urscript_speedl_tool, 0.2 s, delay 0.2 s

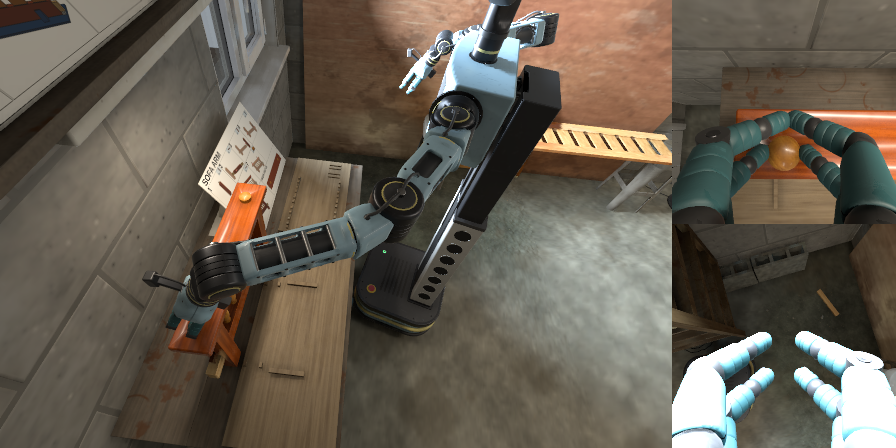R 340 721 1294, -42 89 16, 37 0 93, 19, tips 18 -18 131, 19 18 131, -19 17 131, -19 -17 131. L -257 612 239, -50 87 6, 11 -1 99, 0, tips 18 9 127, 19 -2 124, -19 -20 131, -19 21 130. Base. Camera 1742, 4 80 60, 100 -5 0

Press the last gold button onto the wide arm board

speedl(in_tool([0.000, 0.000, 0.000, 0.00, 0.00, 0.00]), a=5) # right
rq_move(211) # right
set_thumb([0.000, 0.000, 0.000]) # right
set_index([0.000, 0.000, 0.000]) # right
set_middle([0.000, 0.000, 0.000]) # right
set_ring([0.000, 0.000, 0.000]) # right
speedl(in_tool([0.000, 0.000, 0.000, 0.00, 0.00, 0.00]), a=5) # left
rq_move(255) # left
set_thumb([0.000, 0.000, 0.000]) # left
set_index([0.000, 0.000, 0.000]) # left
set_middle([0.000, 0.000, 0.000]) # left
set_ring([0.000, 0.000, 0.000]) # left
set_base([0.000, 0.000, 0.00])
